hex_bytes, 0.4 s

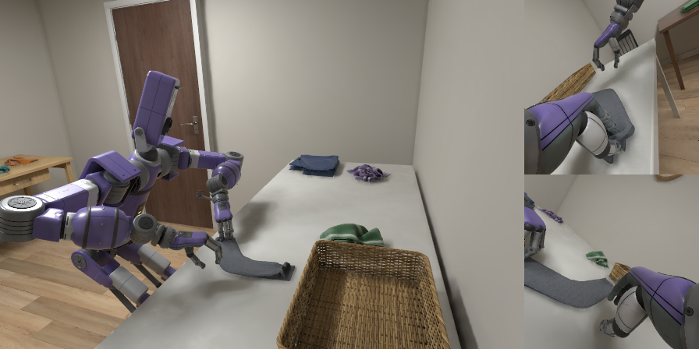R -188 540 859, 40 91 5, 90 -41 13, 36, tips 15 21 125, 21 72 125, 4 73 125, -13 73 121. L -180 595 1105, 4 99 -15, -28 16 95, 7, tips 15 -30 125, 21 -51 126, 4 -53 126, -12 -56 122. Base. Camera 1393, -1 30 95, 100 5 0

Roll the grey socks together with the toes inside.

8008008008008008009DA8008008008008008008008008008008008007FD7E180C8337FA805FFF7FC7B37FC8008008007FF82E7F67FF84D802800800800
